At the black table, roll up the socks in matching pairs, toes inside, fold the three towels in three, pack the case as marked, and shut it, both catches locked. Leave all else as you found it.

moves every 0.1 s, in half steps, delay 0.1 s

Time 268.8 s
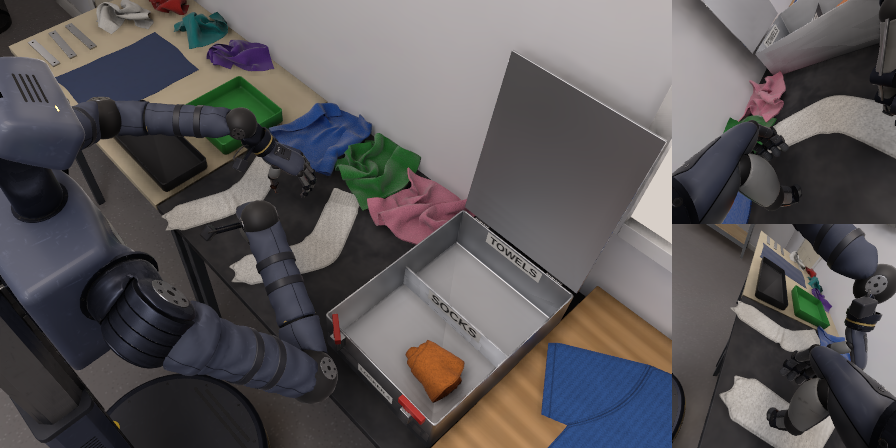C552 R448785461500600500470500595049t515515624i521579625m504579625r488580622l473582610e484760368 L469794505499600500401499515050t515486625i521420625m504420625r488420621l472418609e365740514

R503544500500502500500 L574520485501516498500
R501544498 L574522485500516500500
R501544498 L575520487500516500500
R500542497 L574520485501516498500
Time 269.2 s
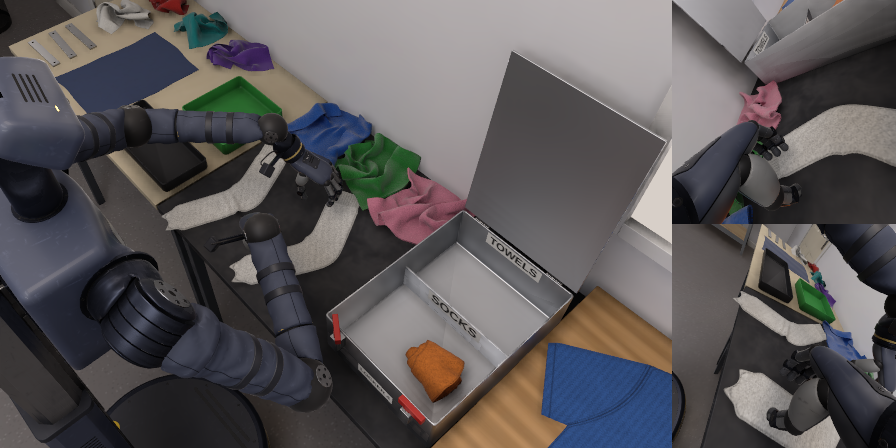C552 R448795461500600500470500596049t515515624i521579625m504579625r488580622l473582610e482762365 L485798502499600499404500527050t515486625i521420625m504420625r488420621l472418609e382741508

R501542498500502500500 L570520488501514498500
R500536500 L542524493501508498500
R500530500 L514524498
R497526500 L499528502
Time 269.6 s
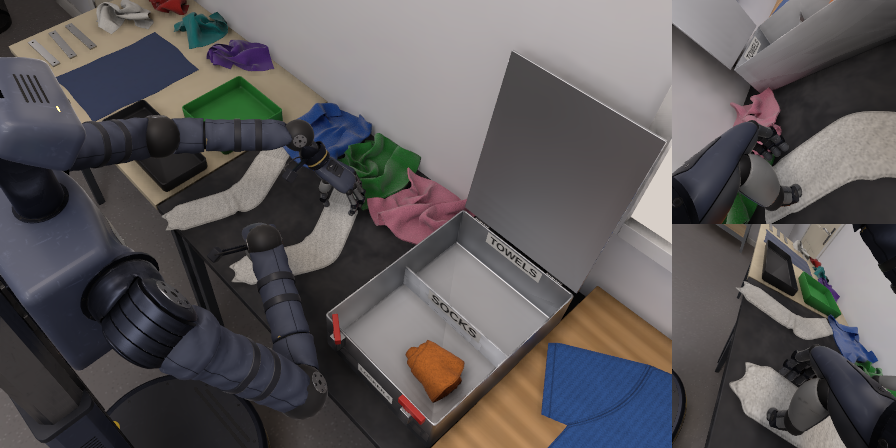C552 R448803461499600500471500596049t515515624i521579625m504579625r488580622l473582610e479764363 L497803500500600500406500535050t515486625i521420625m504420625r488420621l472418609e398740499

R497528500 L497526500
R500526500 L498528499
R501526498 L500526500
R500516500 L500516500
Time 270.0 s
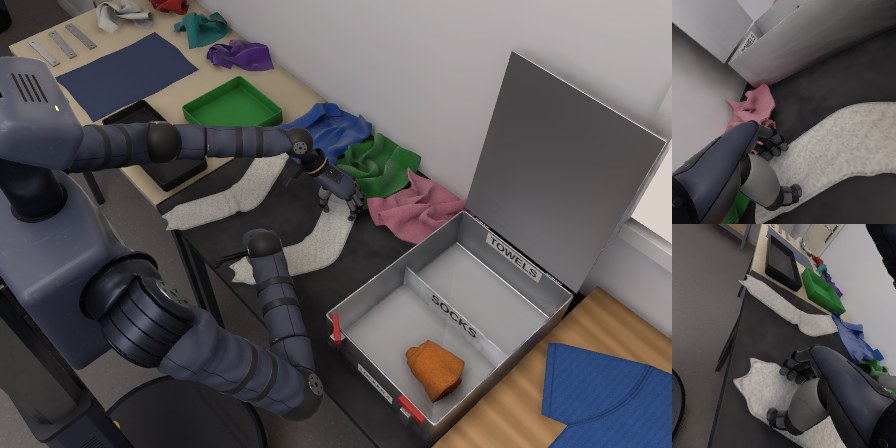C552 R448809461500600500471500596049t515515624i521579625m504579625r488580622l473582610e478765362 L497809500500600500406500535050t515486625i521420625m504420625r488420621l472418609e399742497

hold
Ri500501500m500501500
Rm500502500
Rt500504500i500496500m500496500r500496500l500497500 Lt500496500i500504500m500504500r500504500l500505500
Rt500505500i500495500r500495500 Lt500495500i500505500m500505500r500505500l500506500
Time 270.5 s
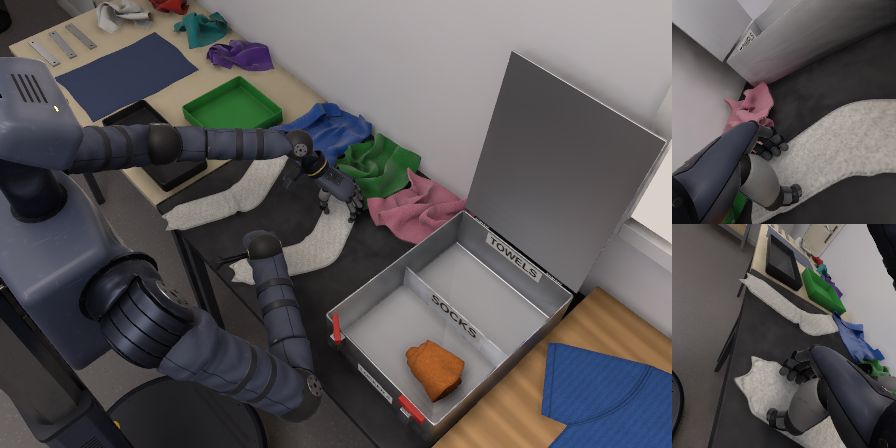C552 R448810461500600500471499596050t515514624i521579625m504578625r488580622l473582610e477765362 L497810500501600500406500535050t515486624i521420625m504421625r488420621l472418609e400743496

Rt500505500r500495500l500497500 Lt500495500i500505500m500505500r500505500l500506500
Rt500504500i500495500m500496500r500495500l500497500 Lt500495500i500505500m500505500r500505500l500506500
Rt500504500m500496500r500495500l500497500 Lt500496500i500505500m500505500r500505500l500506500
Rt500504500i500496500m500496500r500495500l500497500 Lt500496500i500505500m500505500r500505500l500506500
